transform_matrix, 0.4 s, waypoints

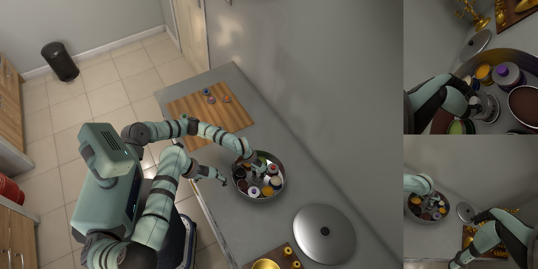R 404 21 368, 0 0 -100, 100 0 0, 81, tips 13 -10 103, 18 89 104, 3 90 105. L 602 203 58, 0 0 -100, -94 33 0, 14, tips 13 -25 104, 18 -52 105, 3 -51 105. Base. Camera 489 -365 1232, -12 55 -82, 99 8 -9
right matrix: -0.002 1.000 -0.002 0.404 1.000 0.002 -0.004 0.021 -0.004 -0.002 -1.000 0.368; gripper: 0.081; thumb: 0.013 -0.010 0.103; index: 0.018 0.089 0.104; middle: 0.003 0.090 0.105
left matrix: -0.328 -0.945 0.002 0.602 -0.945 0.328 -0.001 0.203 0.000 -0.002 -1.000 0.058; gripper: 0.014; thumb: 0.013 -0.025 0.104; index: 0.018 -0.052 0.105; middle: 0.003 -0.051 0.105
base: 0.000 0.000 0.000

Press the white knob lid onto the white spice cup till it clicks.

right matrix: -0.002 1.000 -0.002 0.403 1.000 0.002 -0.004 0.021 -0.004 -0.002 -1.000 0.368
left matrix: -0.328 -0.945 0.000 0.601 -0.945 0.328 -0.001 0.202 0.001 0.000 -1.000 0.041; gripper: 0.000; thumb: 0.014 -0.037 0.100; index: 0.017 -0.044 0.102; middle: 0.004 -0.045 0.103
